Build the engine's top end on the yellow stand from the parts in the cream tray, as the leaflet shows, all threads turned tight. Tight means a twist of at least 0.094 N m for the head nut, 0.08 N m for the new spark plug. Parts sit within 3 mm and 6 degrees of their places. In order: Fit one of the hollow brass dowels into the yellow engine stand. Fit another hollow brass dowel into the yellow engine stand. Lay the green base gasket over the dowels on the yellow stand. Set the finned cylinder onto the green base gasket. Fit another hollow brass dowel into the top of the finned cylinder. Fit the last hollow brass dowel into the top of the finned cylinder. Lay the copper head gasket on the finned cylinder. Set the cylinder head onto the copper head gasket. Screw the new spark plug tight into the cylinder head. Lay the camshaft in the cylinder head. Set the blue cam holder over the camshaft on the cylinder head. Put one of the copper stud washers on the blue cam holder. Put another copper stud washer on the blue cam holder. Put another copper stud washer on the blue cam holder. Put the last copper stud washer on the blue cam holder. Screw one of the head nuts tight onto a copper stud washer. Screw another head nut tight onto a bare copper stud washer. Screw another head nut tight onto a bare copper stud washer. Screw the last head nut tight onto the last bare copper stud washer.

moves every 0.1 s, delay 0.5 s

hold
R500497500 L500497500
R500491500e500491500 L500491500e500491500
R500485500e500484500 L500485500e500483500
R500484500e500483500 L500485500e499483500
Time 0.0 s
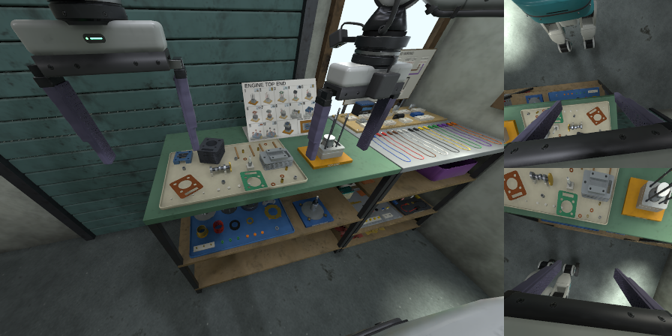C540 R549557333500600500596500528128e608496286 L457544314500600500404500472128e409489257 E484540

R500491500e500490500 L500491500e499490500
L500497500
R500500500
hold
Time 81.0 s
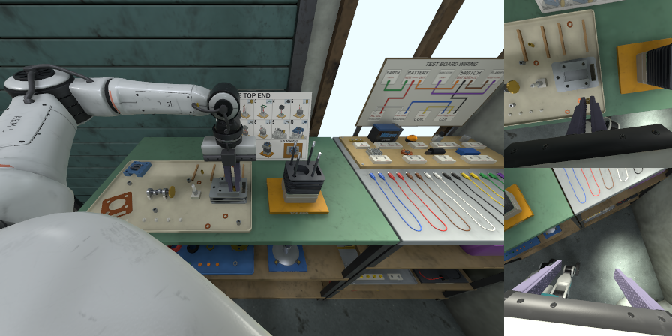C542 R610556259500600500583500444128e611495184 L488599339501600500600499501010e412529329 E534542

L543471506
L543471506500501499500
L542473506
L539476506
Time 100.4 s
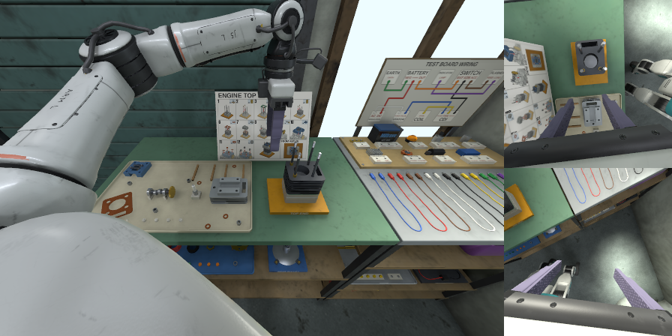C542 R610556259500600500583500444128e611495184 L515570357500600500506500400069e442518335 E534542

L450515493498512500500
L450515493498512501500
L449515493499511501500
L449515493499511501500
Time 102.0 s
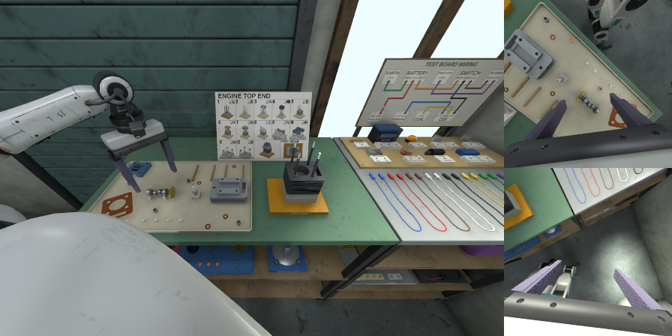C542 R610556259500600500583500444128e611495184 L425597345499600495437496422107e376545291 E534542

L461518495500510500500
L473520496500507501500
L486522499
L495522500e500503498
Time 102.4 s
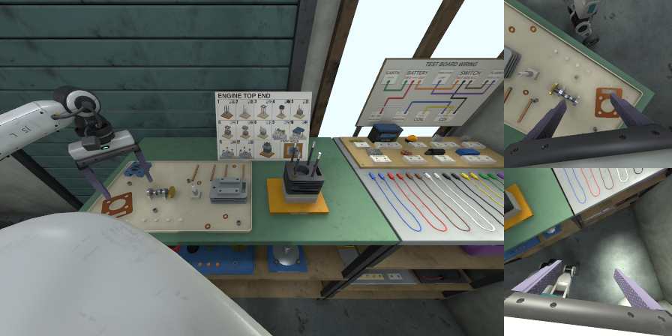C542 R610556259500600500583500444128e611495184 L400604342499600494423495437107e372546277 E534542

L499513500e500503499
L501504500e500502499
hold
hold
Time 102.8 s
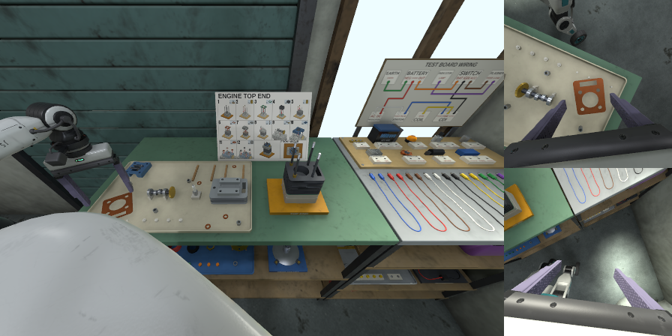C542 R610556259500600500583500444128e611495184 L383613339498600493414495449107e371547270 E534542

hold
L500509501501501499500
L501519502503501498500
L501519501
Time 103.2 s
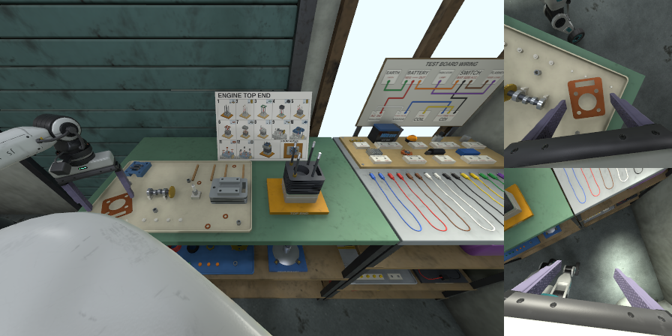C542 R610556259500600500583500444128e611495184 L382618339497600493414494449107e371548270 E534542

L500514500
L500507500
hold
L500502500500500500460
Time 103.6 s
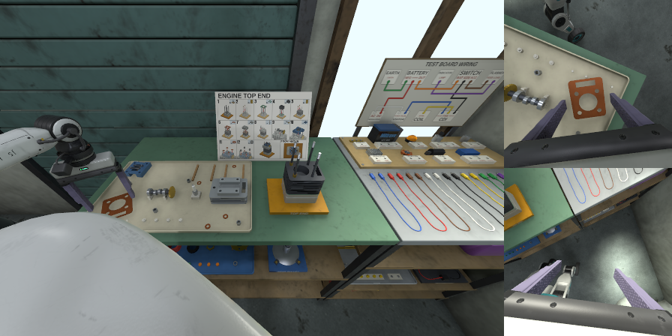C542 R610556259500600500583500444128e611495184 L382620339498600494414495450107e371548270 E534542

L500502500500500500460
L500501500499500500460
L499501499499500501460
L499501499499500501490
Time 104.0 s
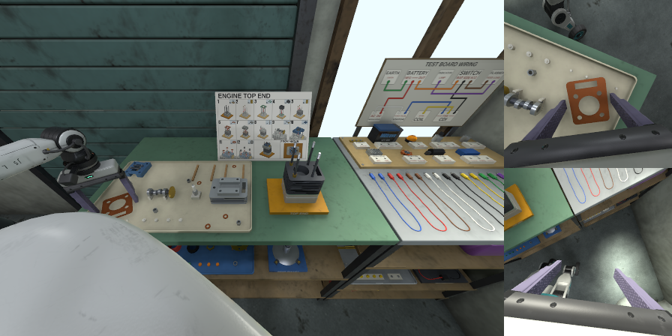C542 R610556259500600500583500444128e611495184 L382626340499600496414497450106e371548269 E534542

L499501499499500500490
L499501499499500500490
hold
hold
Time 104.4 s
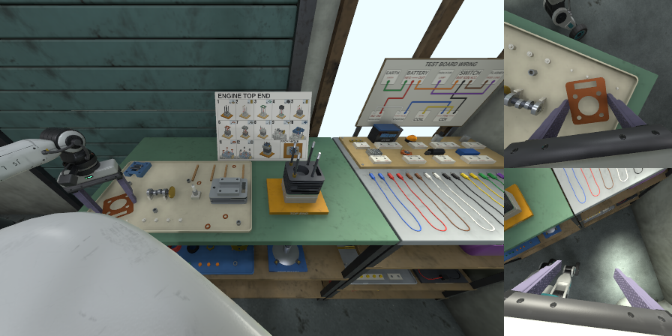C542 R610556259500600500583500444128e611495184 L382626340500600496414498450092e371548269 E534542

hold
hold
L500489500e500501499
L504476500e500501499
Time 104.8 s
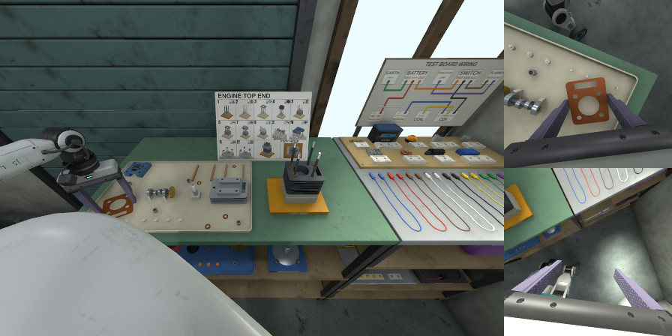C542 R610556259500600500583500444128e611495184 L382626340500600496413498450092e371548269 E534542

L520471502500497501500e500498503
L535472503500493501500e501497511
L545474504500491500500e502499516
L550477504500490499500
L551479504500490500500
L551480504500491500500
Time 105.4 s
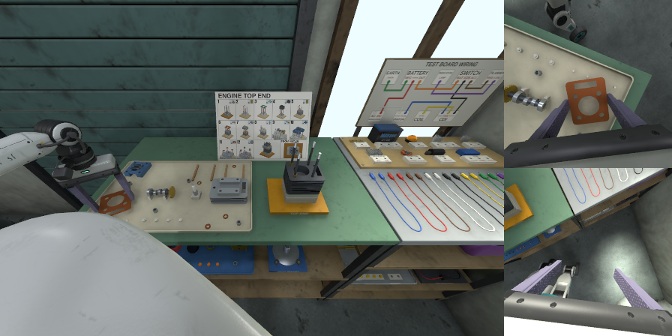C542 R610556259500600500583500444128e611495184 L384620340499600496414497449092e371549268 E534542

L551480504500491499500
L551479504501490499500
L551479504501490500500
L551479504500490499500
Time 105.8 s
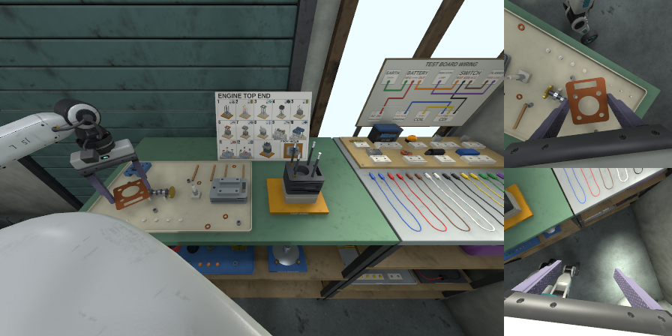C542 R610556259500600500583500444128e611495184 L404609341499600496422497438092e372548275 E534542

L551480504500490499500
L551480504501490500500
L551479504501490500500
L551479504500490499500
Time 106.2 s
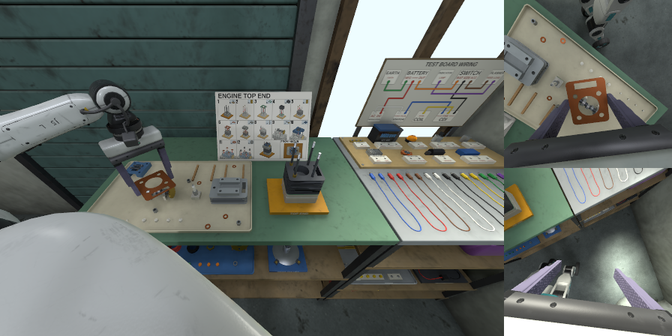C542 R610556259500600500583500444128e611495184 L426600343499600497432497427092e375544289 E534542

L551479504500490499500e534482533
L551479504501490499500e537478530
L551479505501491500500
L551480504501491500500
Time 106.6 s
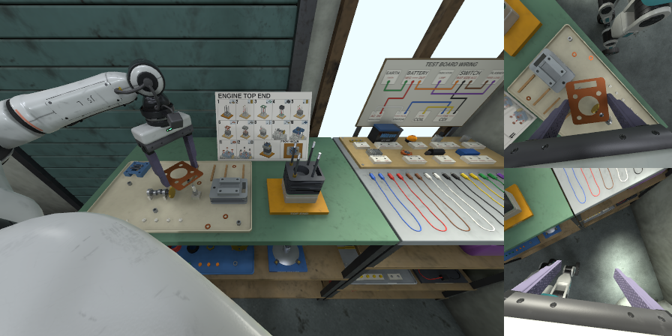C542 R610556259500600500583500444128e611495184 L449590345499600498443497418092e385539306 E534542

L551480504501490499500
L550480504501490499500
L551481504500490499500
L552482504501490499500
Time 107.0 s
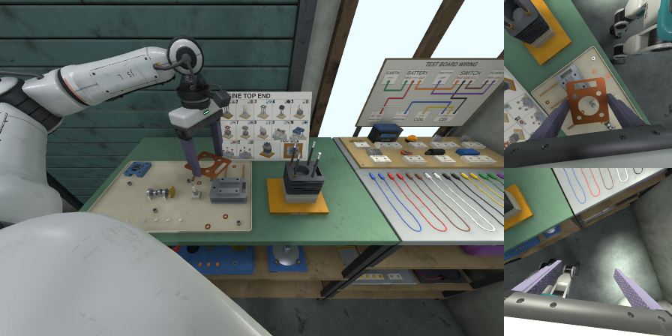C542 R610556259500600500583500444128e611495184 L471581347499600498457498410092e400531322 E534542

L553485505501490499500
L553488505501490500500e551485502
L554492504501491500500
L554495504501491499500
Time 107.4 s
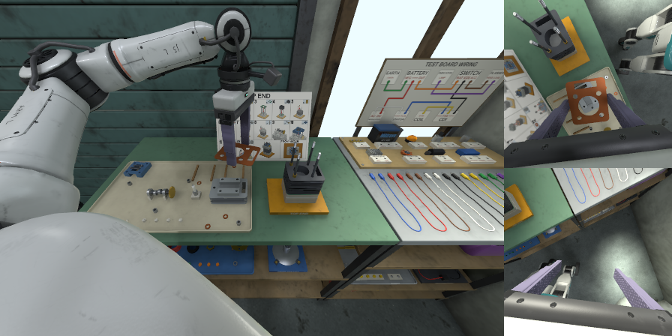C542 R610556259500600500583500444128e611495184 L494572348499600498471498404092e420523332 E534542

L552498505501491499500
L548501505501491499500
L535507503501494499500
L520512503502497499500
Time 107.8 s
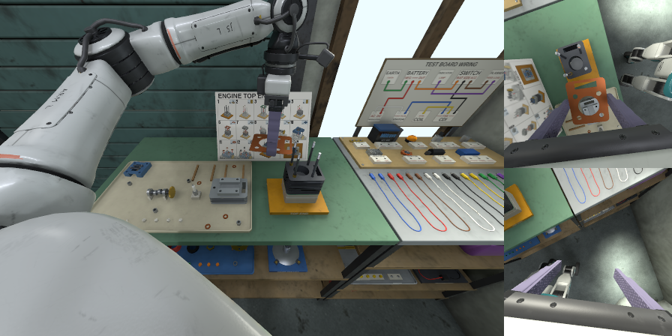C542 R610556259500600500583500444128e611495184 L517566350499600498486498401092e443516335 E534542

L508509503
L502503501500500500500
hold
hold
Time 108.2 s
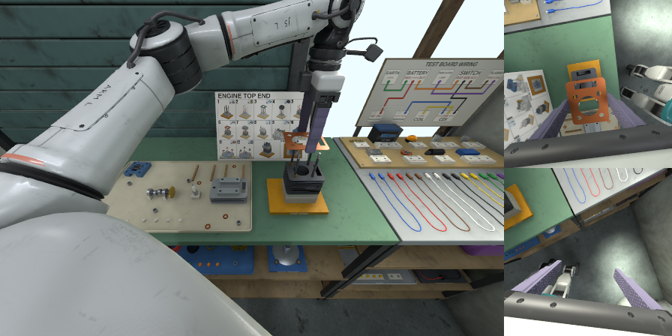C542 R610556259500600500583500444128e611495184 L539566352500600499499499400092e467514332 E534542

L499500500
hold
hold
hold
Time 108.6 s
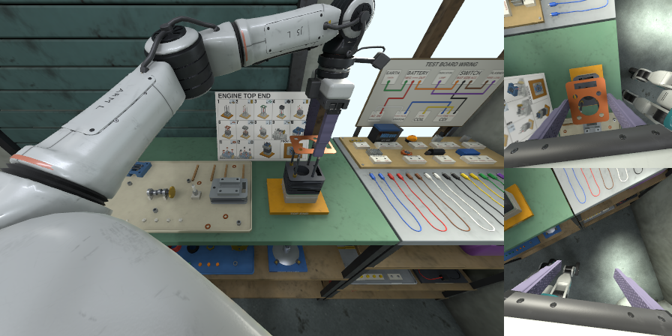C542 R610556259500600500583500444128e611495184 L543569352500600500501500400092e472516331 E534542

L501506500
L502513500
L501518500501500498500
L500521500501500496500
L499528500500500494500
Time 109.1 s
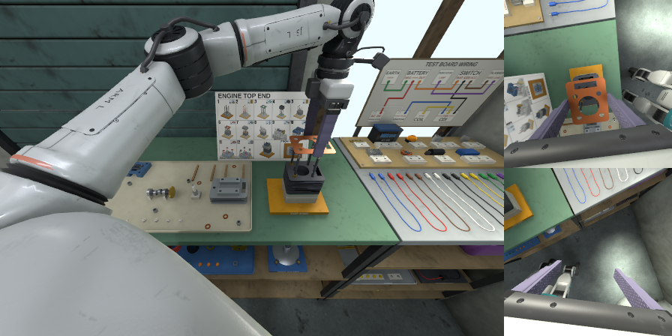C542 R610556259500600500583500444128e611495184 L543569352500600500501500400092e472516331 E534542

L500533500499500492500
L500529500499500494500
L499520500500500496500
L499513500
